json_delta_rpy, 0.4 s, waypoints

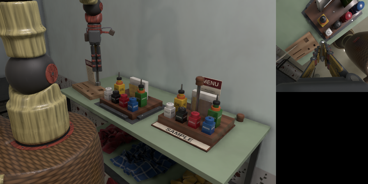R 464 172 187, 1 0 -100, -77 -64 -1, 11. Base. Camera -282 -547 460, 78 50 -37, 54 -84 1

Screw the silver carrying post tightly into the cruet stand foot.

{"arm": {"position": {"x": -5.0, "y": -89.9, "z": 30.3}, "rotation": {"roll": -0.1, "pitch": 0.6, "yaw": 12.7}, "grip": 0.00}}
